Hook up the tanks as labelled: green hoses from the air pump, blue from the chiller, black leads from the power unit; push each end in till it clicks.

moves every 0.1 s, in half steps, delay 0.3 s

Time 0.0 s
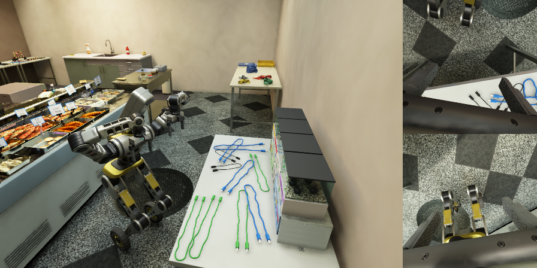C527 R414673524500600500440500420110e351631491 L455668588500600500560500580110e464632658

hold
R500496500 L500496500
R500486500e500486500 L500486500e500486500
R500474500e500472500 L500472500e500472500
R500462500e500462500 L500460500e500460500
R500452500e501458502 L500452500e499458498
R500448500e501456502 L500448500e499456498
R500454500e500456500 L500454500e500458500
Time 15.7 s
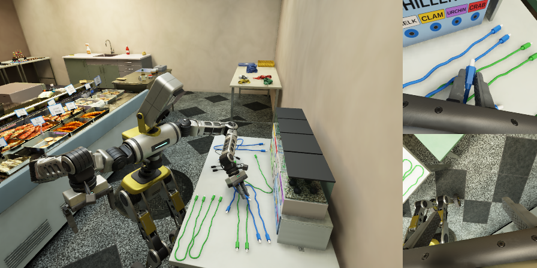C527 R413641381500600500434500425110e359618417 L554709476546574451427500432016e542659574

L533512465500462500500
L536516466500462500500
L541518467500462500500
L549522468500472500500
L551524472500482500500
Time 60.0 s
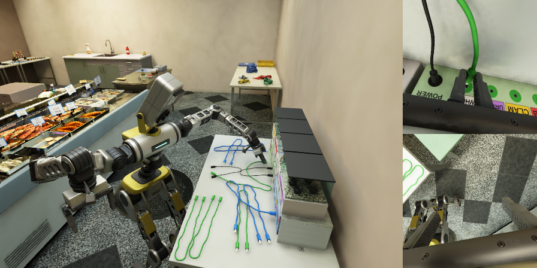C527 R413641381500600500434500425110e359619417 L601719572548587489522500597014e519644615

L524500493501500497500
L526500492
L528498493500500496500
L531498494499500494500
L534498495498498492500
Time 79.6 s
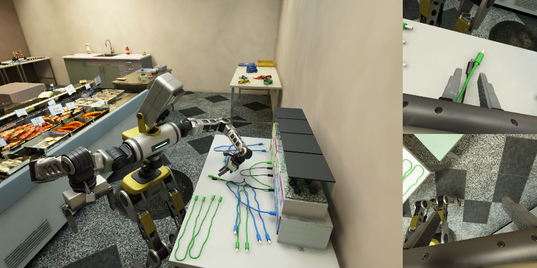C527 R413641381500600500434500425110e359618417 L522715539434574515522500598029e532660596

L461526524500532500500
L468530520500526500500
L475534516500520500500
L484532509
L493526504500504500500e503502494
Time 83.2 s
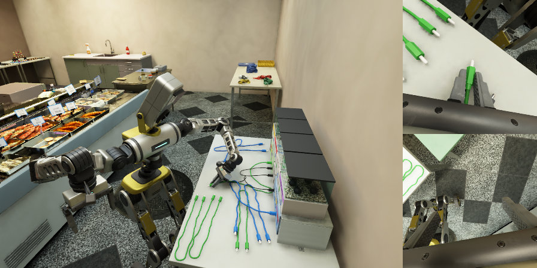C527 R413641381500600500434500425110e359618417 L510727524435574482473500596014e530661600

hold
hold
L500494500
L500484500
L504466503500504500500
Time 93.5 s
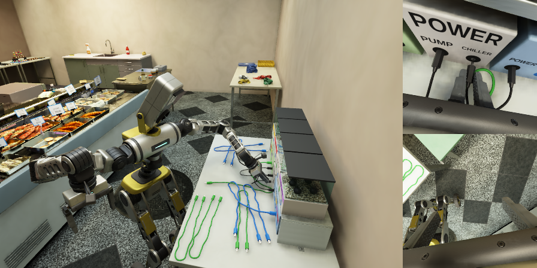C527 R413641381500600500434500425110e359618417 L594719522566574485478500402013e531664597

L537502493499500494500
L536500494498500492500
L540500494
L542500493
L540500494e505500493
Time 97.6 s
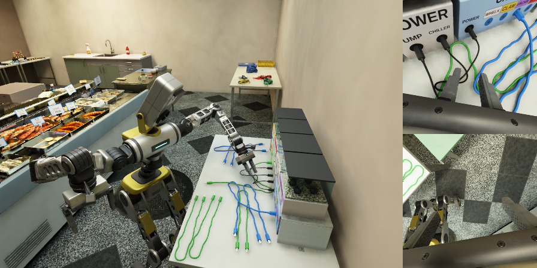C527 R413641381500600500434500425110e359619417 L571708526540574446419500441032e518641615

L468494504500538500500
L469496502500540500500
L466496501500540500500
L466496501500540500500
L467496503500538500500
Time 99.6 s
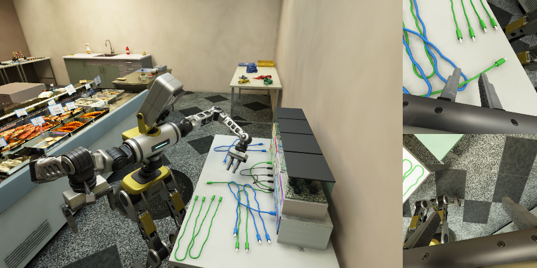C527 R413641381500600500434500425110e359619417 L537706529452574452430500571032e521646612

L467506503503538501500
L469508502502538499500
L469508502500538500500
L469508502500538500500
L469510502500536500500
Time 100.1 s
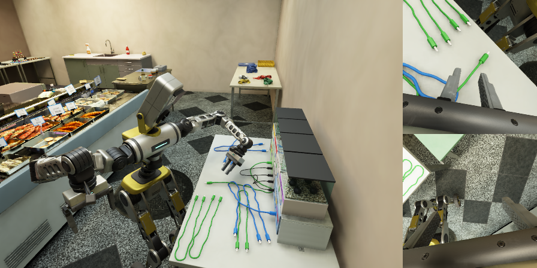C527 R413641381500600500434500425110e359619417 L527707530438574474462500592032e527653606

L463516503500536500500
L458524503500534500500
L465528504500522500500
L478526501500510500500e503504494
L489516501
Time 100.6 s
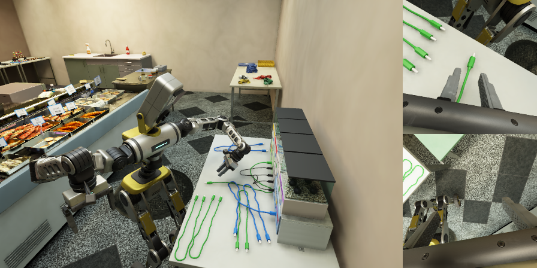C527 R413641381500600500434500425110e359619417 L519710531433574494492500600032e530658601

L497506499
L500502500
hold
L498502501500500500497
L488508500
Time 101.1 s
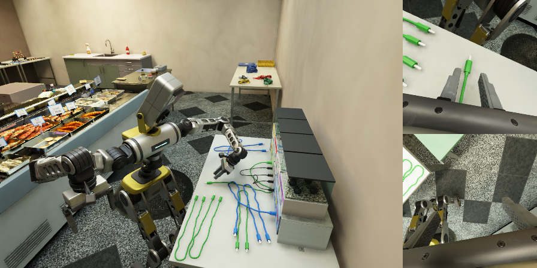C527 R413641381500600500434500425110e359618417 L515715531433574499499500600032e531659599

L478518498500502500500
L469536497500504500500
L463552496500506500500
L471550498
L486538499
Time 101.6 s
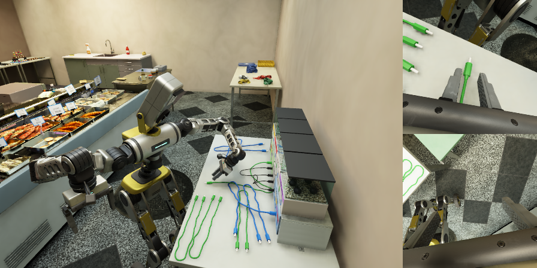C527 R413641381500600500434500425110e359618417 L512718531433574500500500600029e531660599

L497520499
hold
hold
L500504500500500500471
hold
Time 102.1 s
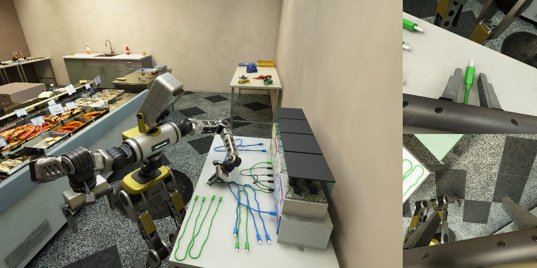C527 R413641381500600500434500425110e359618417 L507727531433574502502500600029e531664597

hold
L500504500
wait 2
L502488499
L506472499499496498500
L515452498500486500500
L522444499500474500500
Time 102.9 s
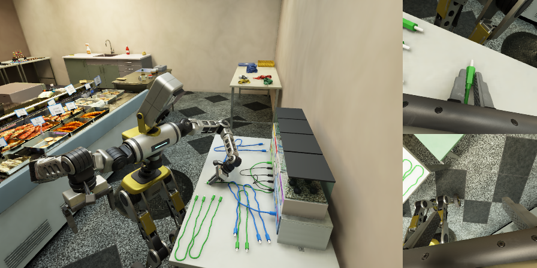C527 R413641381500600500434500425110e359618417 L507727531433574502502500600014e531664597

L526450497500466500500
L525460495500462500500
L526468497500462500500
L526470497500462500500
L526472497500460500500
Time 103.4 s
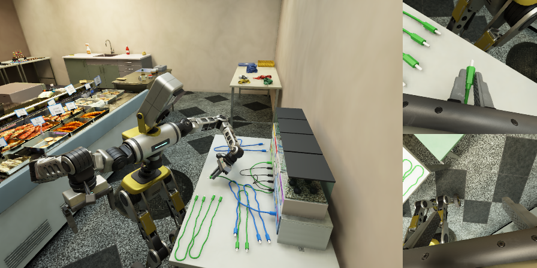C527 R413641381500600500434500425110e359618417 L511715530434574488482500598014e529657603

L526474497500460500500
L528476496500462500500
L529476495500462500500
L530476497500460500500
L530476497500460500500
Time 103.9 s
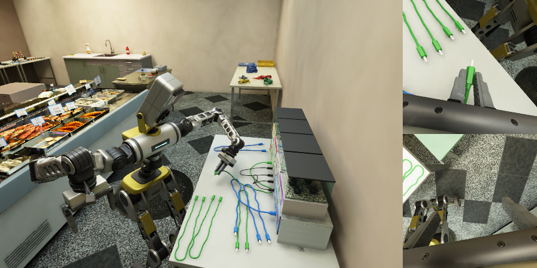C527 R413641381500600500434500425110e359618417 L518707529443574466448500586014e523647611

L530478497500462500500
L530478497500462500500
L530480497499460498500
L532480496499460498500
L532480496500462500500e477484513
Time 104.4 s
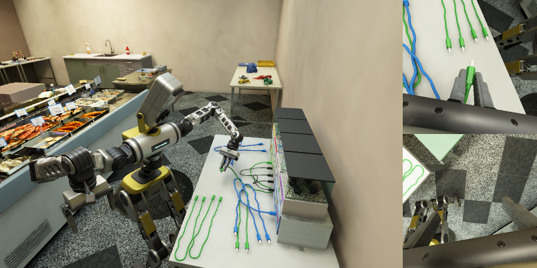C527 R413641381500600500434500425110e359618417 L527701528460574446419499559014e515637617

L532480496500462500500
L532482496500460500500
L532484496500460500500
L534484495500460500500
L535484496500462500500
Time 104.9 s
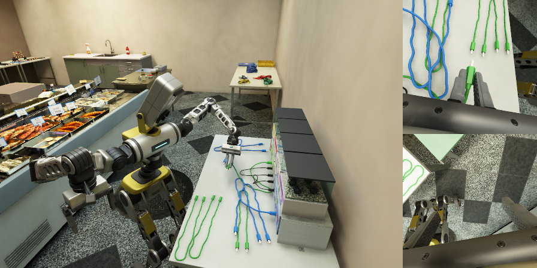C527 R413641381500600500434500425110e359619417 L535696527480574436404500529014e510633620

L535484496500462500500
L534484495500460500500
L534486495500460500500
L536486495500460500500e503474489
L536486495500460500500
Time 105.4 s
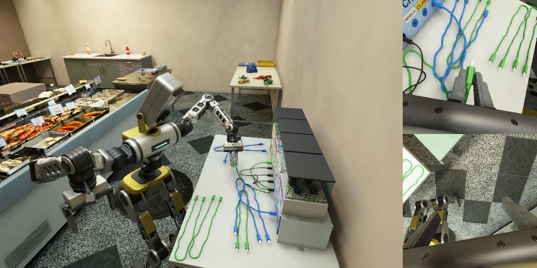C527 R413641381500600500434500425110e359618417 L544691525504574433400500493014e507627621

L535488496500460500500
L534490495500460500500
L536488495500460500500
L536488495500460500500
L536490495500460500500
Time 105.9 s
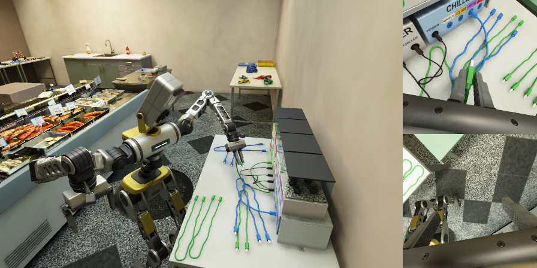C527 R413641381500600500434500425110e359618417 L553688524528574439409500458014e508619617

L538492495500460500500
L539492496500460500500
L539492496500460500500
L538494495500460500500
L536496495500458500500e548658464
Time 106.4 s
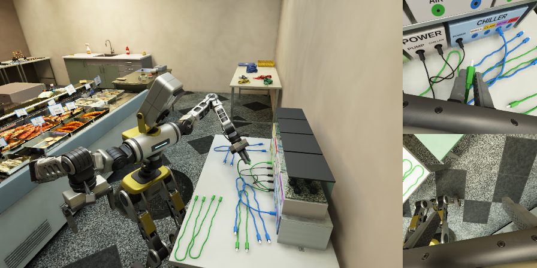C527 R413641381500600500434500425110e359618417 L564685522549574455432500427014e516628614

L538498499500458500500e543656441
L543498494500460500500
L546502492503464501500
L553504488503472501500
L559508487502482499500
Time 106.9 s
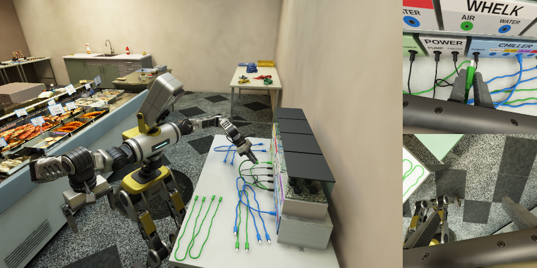C527 R413641381500600500434500425110e359618417 L573684521561574473460499408014e526657606

L552510491
L538508495499498498500
L519504496
L506500499500500500500
hold
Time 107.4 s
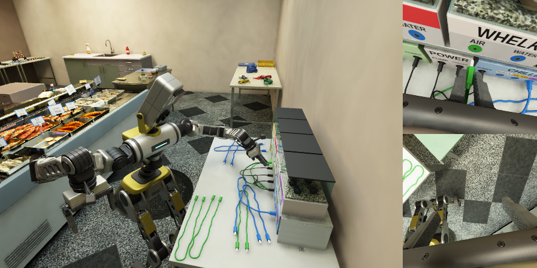C527 R413641381500600500434500425110e359618417 L587686518565574485478500402014e532671590

L500500500
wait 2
L502500499498500497500
L503500498498500492500
L508500498498500488500
L512502498498500485500
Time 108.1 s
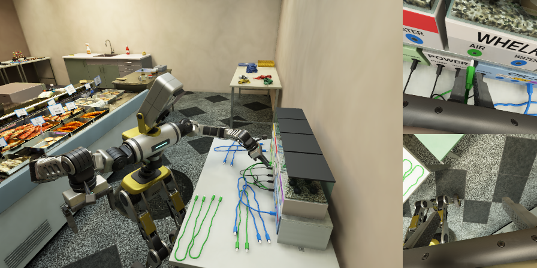C527 R413641381500600500434500425110e359619417 L589686517565574485478500402014e533671589

L516500496
L522500494
L527500494499500498500
L527500494497500495500
L533500493498500492500
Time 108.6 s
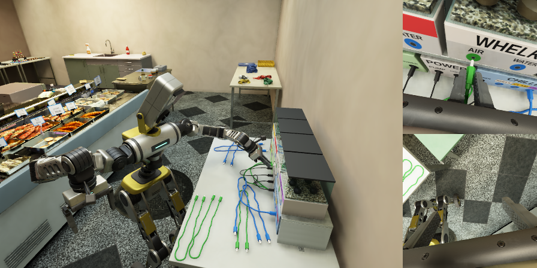C527 R413641381500600500434500425110e359619417 L591686517572567484478500402014e532672591

L539500492
L542498493498500492500
L548500491497500490500
L542498493
L538498495
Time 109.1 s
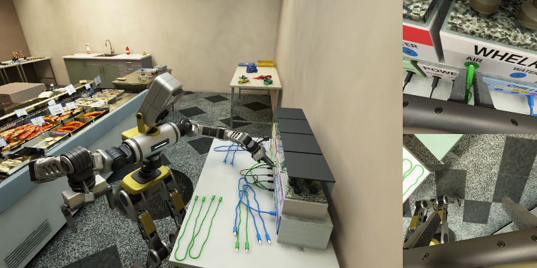C527 R412641381500600500434500425110e359618417 L595686516573567484478501402014e532673588

L529498495496500493500
L508508498501500502500
hold
hold
hold
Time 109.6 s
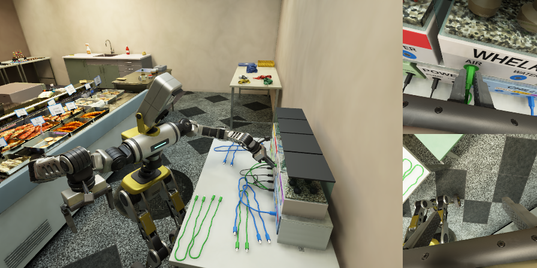C527 R412641381500600500434500425110e359619417 L596686515572567484478501402014e533673587

hold
L507508496
L505506497
L503506498
L502504499
hold
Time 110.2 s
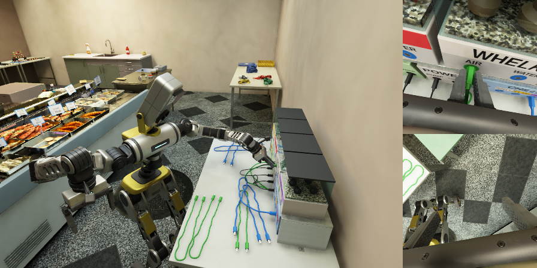C527 R413641381500600500434500425110e359619417 L596686515572567485478501402014e533673587

L500502500
L498502501
L496502500
L494502501
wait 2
L494502501500500500518
hold
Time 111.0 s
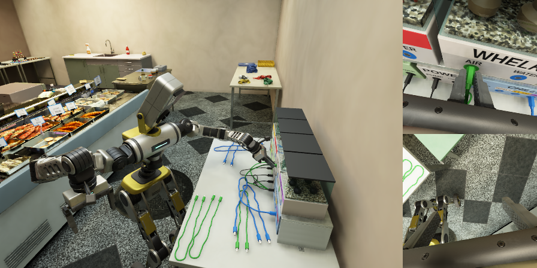C527 R413641381500600500434500425110e359619417 L596686515572567484478501402014e533673588

hold
hold
L498500501
L488496502
L472486507
L450466510
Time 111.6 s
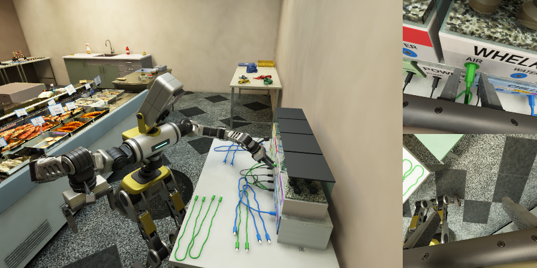C527 R413641381500600500434500425110e359618417 L595686516572567484478501402032e532673588

L437446515
L437426515
L442412512
L449406511e518454492
L452404509e521436493
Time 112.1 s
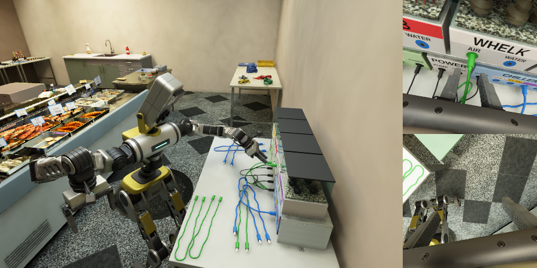C527 R413641381500600500434500425110e359618417 L584678518573567484478501402032e532670592

L453408510e518434492
L456418511e514442492
L468442509e508452493
L480466505e503468498
L491486500
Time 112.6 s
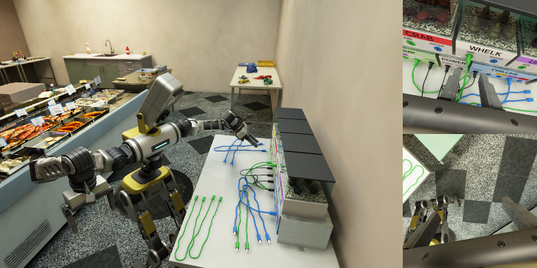C527 R413641381500600500434500425110e359619417 L571653521573567484478501402032e536657590

L498496501
L500500500
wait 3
B501500500
B503500500
B504500500
B505500500
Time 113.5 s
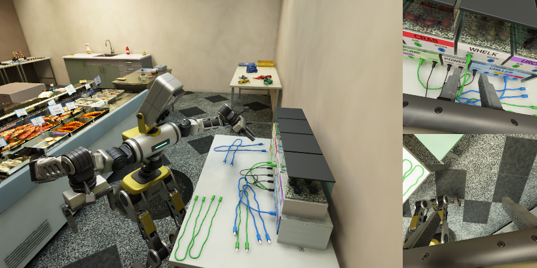C527 R413641381500600500434500425110e359618417 L567647522572567484478501402032e537650590

B506500500
B506500500
B507500500
B508500500
B509500500
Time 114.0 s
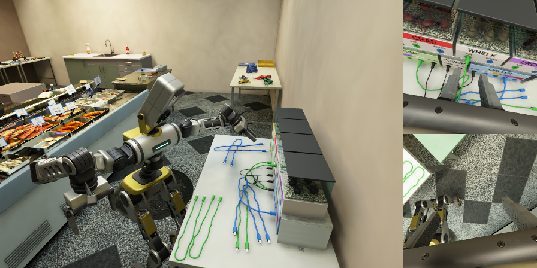C527 R415641379500600500434500425110e361619415 L569647521572567484478501402032e539650588

B510500501
B510500501
B510500500
B511500499
B511500500
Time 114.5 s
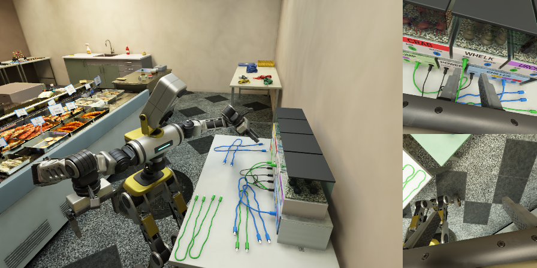C527 R418641376500600500434500425110e365619411 L572647518572567485478501402032e543650585

B511500500
B511500500
B511500500
B510500500
B510500500
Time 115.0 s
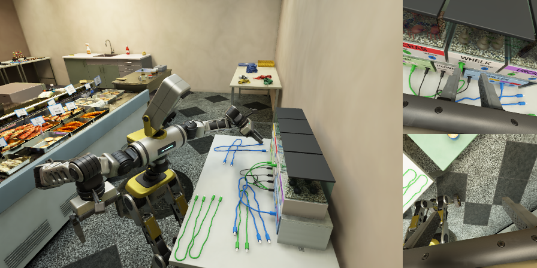C527 R422641373500600500434500425110e368619408 L576647514572567485478501402032e546650582

B509500500
B509500500
B508500500
B507500500
B506500500
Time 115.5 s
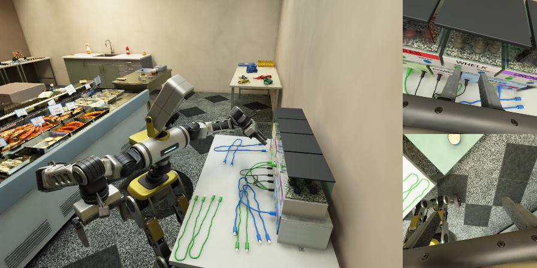C527 R427641369500600500434500425110e373618404 L581647510572567485478501402032e551650577

B506500500
B505500500
B504500500
hold
B502500500
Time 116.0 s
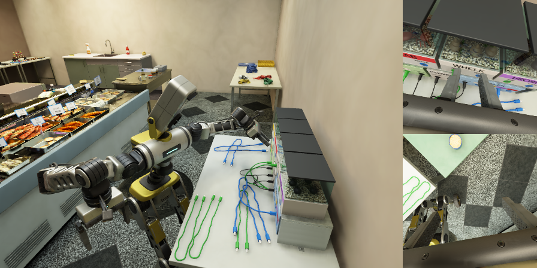C527 R429641367500600500434500425110e375618402 L583647508572567484478501402032e553650576

hold
hold
hold
hold
hold
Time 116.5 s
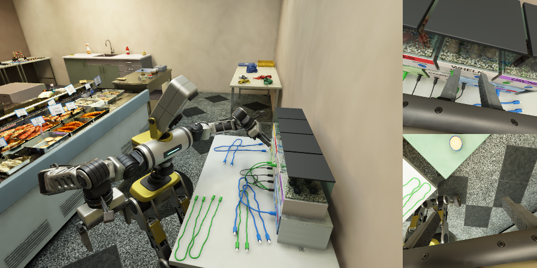C527 R430641366500600500434500425110e376618401 L584647507572567484478501402032e555650575

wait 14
B500500505
B500500517
B500500532
R503500501 L501500502 B500500547
L500500504 B500500559
